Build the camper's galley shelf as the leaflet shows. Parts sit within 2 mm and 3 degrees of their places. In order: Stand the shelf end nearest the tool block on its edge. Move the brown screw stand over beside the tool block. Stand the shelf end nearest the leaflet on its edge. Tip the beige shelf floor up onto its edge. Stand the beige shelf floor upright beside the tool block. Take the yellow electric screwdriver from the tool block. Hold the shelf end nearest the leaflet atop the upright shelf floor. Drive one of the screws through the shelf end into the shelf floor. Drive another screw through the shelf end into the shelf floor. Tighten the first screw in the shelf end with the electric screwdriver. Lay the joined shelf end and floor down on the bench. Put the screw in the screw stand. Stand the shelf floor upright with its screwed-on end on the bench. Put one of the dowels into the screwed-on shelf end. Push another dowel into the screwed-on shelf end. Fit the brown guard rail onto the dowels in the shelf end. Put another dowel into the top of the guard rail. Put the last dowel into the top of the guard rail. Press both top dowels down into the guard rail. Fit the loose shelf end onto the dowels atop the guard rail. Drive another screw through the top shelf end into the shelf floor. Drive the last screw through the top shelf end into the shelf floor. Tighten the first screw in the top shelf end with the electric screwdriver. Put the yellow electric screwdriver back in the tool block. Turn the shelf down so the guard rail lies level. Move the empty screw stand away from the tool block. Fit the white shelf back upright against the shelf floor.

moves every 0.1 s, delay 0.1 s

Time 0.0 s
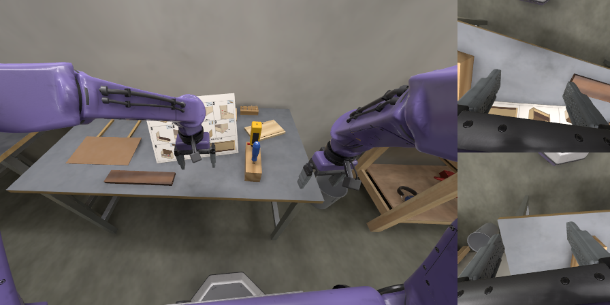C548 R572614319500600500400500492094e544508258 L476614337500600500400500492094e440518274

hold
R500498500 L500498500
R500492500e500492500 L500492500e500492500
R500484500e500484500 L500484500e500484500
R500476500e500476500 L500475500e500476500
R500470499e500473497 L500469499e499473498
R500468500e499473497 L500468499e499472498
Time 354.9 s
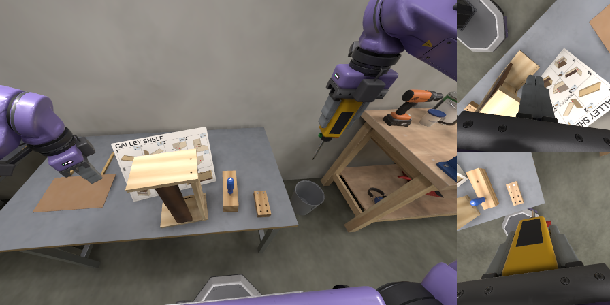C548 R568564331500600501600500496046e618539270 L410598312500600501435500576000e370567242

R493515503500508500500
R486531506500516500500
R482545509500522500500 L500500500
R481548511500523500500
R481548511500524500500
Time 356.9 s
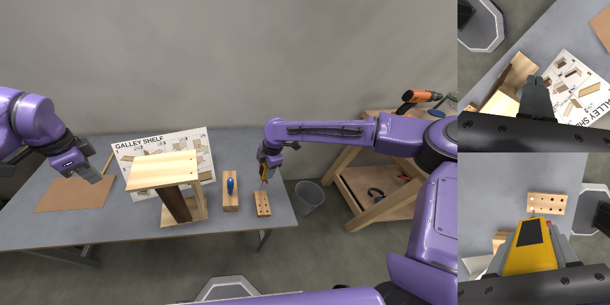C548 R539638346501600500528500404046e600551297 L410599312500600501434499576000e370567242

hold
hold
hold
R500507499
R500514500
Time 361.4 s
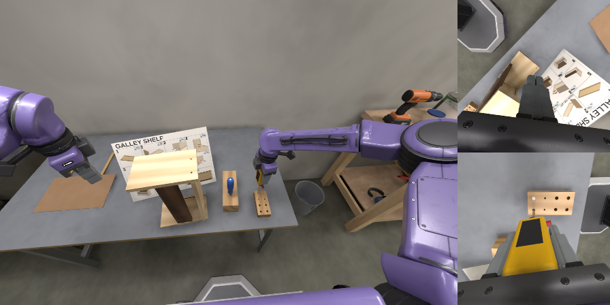C548 R538648347501600501523500403046e597555301 L410598312500600501434499576000e370567242

hold
hold
hold
hold
hold
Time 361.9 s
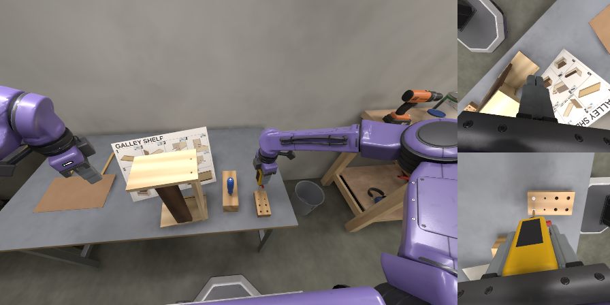C548 R538648347501600501523500403046e597555301 L410598312500600501434499576000e370567242

R500491500
R500480500
R500465500
R498456499501500500500
R487450496506501497500e497474490
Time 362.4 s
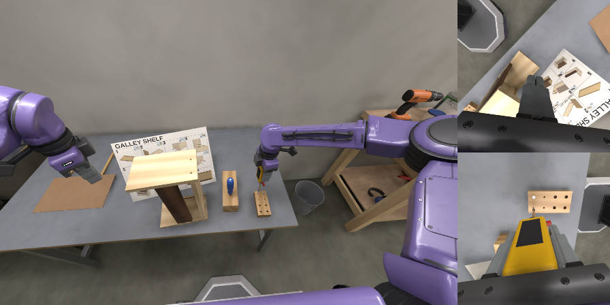C548 R538641346501600500523500403046e598552299 L409598312500600501434500576000e370567241

R475449493511503494500
R466448490511504491500
R464447488507504489500
R465446486501503487500
R466446485496501487500e450470496
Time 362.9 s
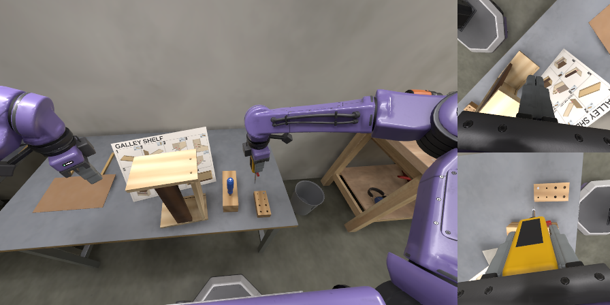C548 R527619343512599512520509402046e590538296 L410598312500600501434500576000e370567242

R465447485493498490500
R462448486493495494500
R459450486496492499500
R457450486500490502500
R457450486502491505500e480487489
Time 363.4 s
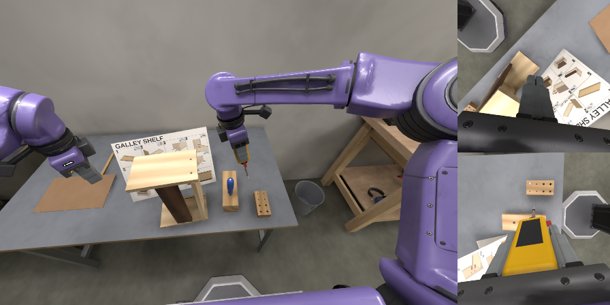C548 R511597337522597505526500403046e571527293 L410598312500600501434500576000e370567242

R459450486503493505500e480488489
R460450486502496505500
R459452486499499504500
R455455484496503504500
R452458482494504506500
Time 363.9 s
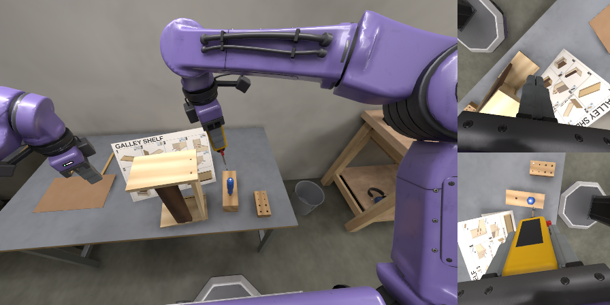C548 R493575331515598508532503405046e560522288 L409598312500600501434499576000e370567242

R449459481494503510500
R451462482495501513500
R466473487496500511500
hold
hold
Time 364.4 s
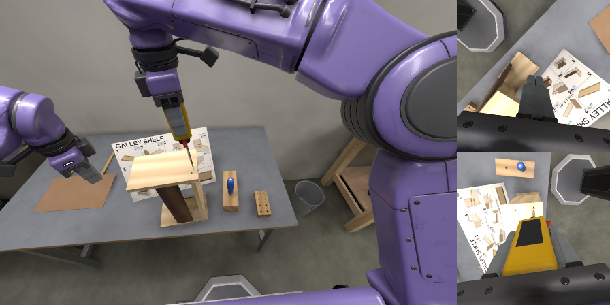C548 R474560324502600500530500404046e545521284 L410599312500600501434500576000e370567242

R500499500500500501500
hold
hold
R499506500e503503504
R499513500e504504506
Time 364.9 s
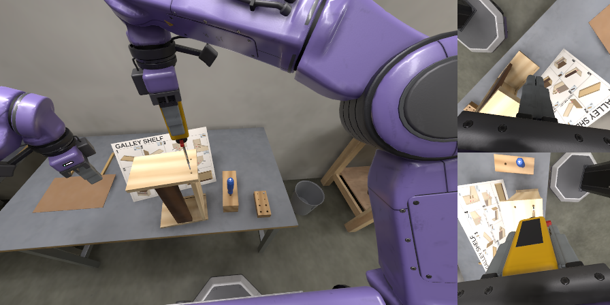C548 R473560324500600500530500404046e545521283 L410598312500600501434500576000e370568242

R500517500
R500515501
R500514500
R500514499
R500510499
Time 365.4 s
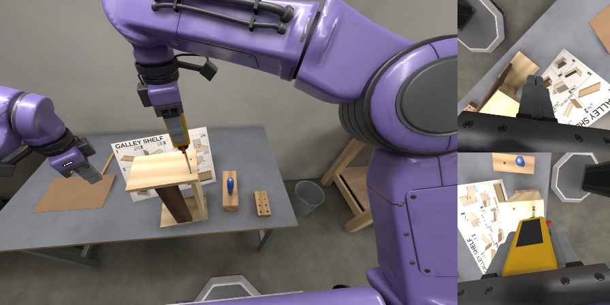C548 R472567324501600500529500404046e546523286 L410598312500600501434500576000e370567242

R501505499
hold
hold
hold
R500503500
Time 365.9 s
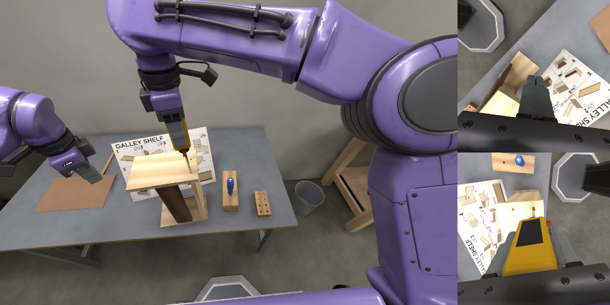C548 R473569324500600500530500404046e547523286 L410598312500600501434499576000e370568242

R500506500
R500509500
R500512501
hold
hold
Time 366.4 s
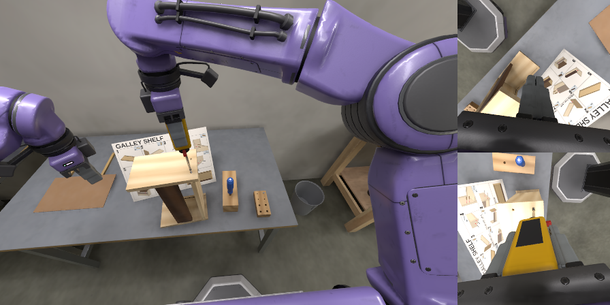C548 R473569324500600501530501405046e547523287 L409598313500600501434499576000e369568243

R499513502
hold
hold
hold
R498513501
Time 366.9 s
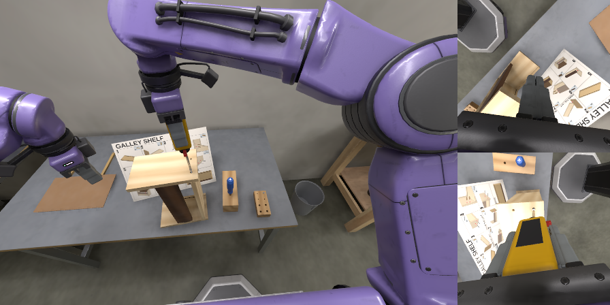C548 R473569324500600502530501405046e547523287 L409598312500600501434499576000e369568243

hold
hold
R499512501
R499512501
R499512501
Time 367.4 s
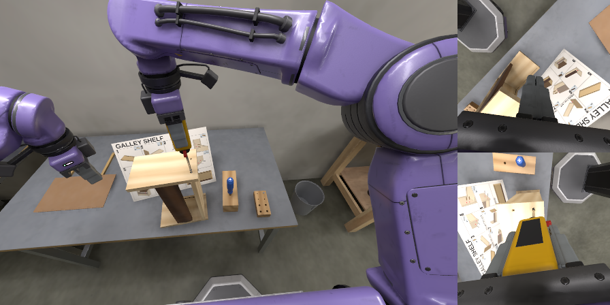C548 R473570324501600502530501405046e547523287 L409598312500600501434499576000e370568243

hold
hold
hold
hold
R499511501499501500500
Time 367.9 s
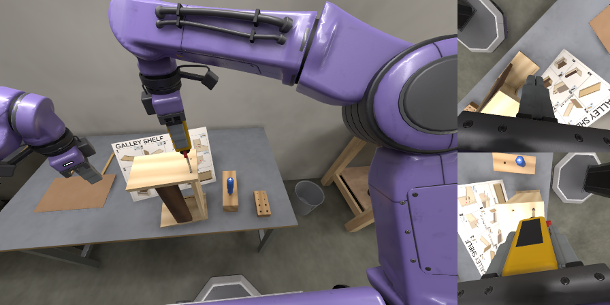C548 R473570324501600501530501405046e547523287 L409598312500600501434499576000e370568242

hold
hold
hold
hold
hold
